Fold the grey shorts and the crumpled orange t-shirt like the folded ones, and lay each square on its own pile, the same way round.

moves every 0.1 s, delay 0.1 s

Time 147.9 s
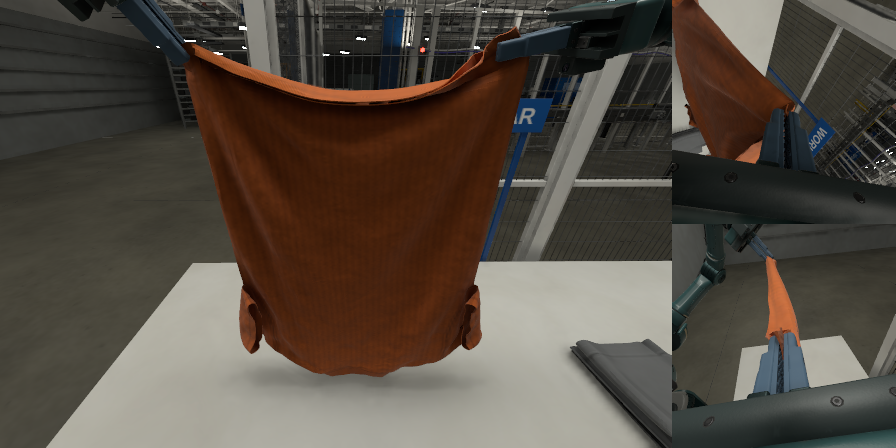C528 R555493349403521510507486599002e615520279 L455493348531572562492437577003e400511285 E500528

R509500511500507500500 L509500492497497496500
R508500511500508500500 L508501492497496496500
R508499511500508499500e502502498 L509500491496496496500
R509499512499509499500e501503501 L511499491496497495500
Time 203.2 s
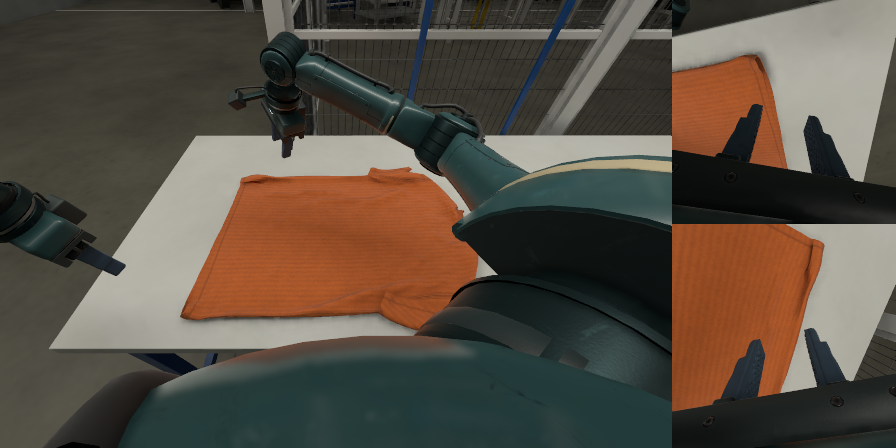C548 R472587386481593531451464579043e549558342 L410590308508598518409500542044e381539228 E463548

R517498486496496495500 L499497502500503503500
R517498487496496495500 L499498501500502503500
R517498487497497495500 L499498501500503503500
R517498487497497495500 L500498501500503503500
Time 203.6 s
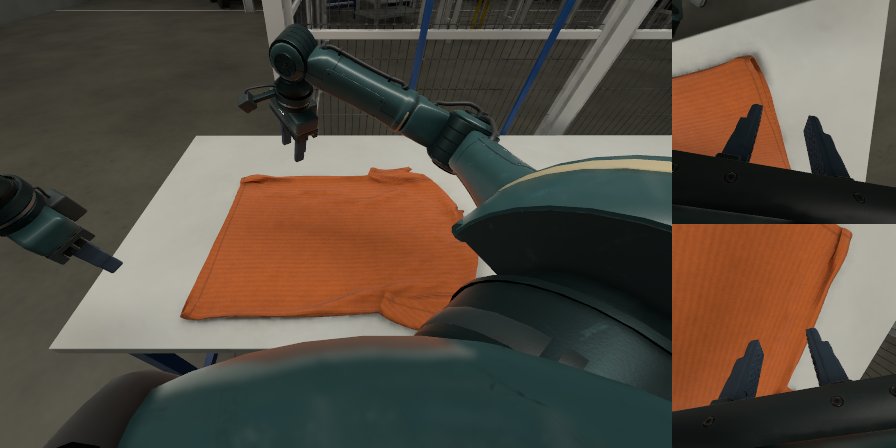C548 R479586381486596525444471578045e554557342 L410588309505598518411496546044e381538229 E463548

R516499486497497495500 L500499501500503503500
R515500488497497495500 L500500501500502503500
R509500492 L499500501500501502500
R504500498
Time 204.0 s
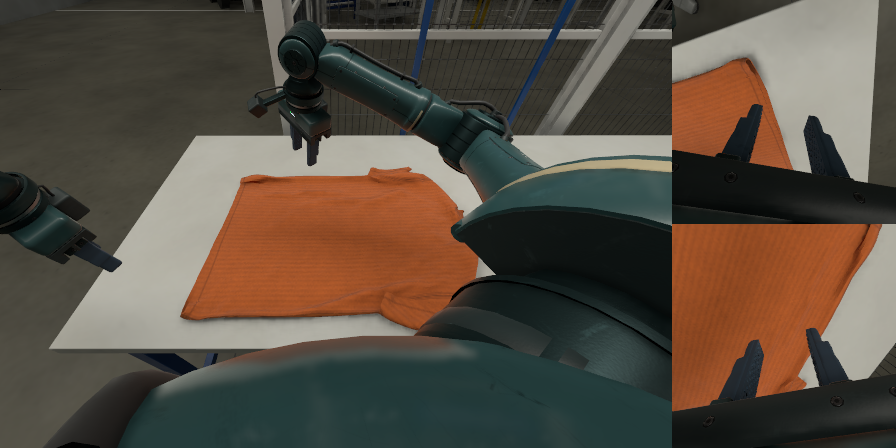C548 R487585374493598520438480576045e559557342 L410588309501598518414492550044e382537230 E463548

hold
hold
R499500500 B500500499
B501499493
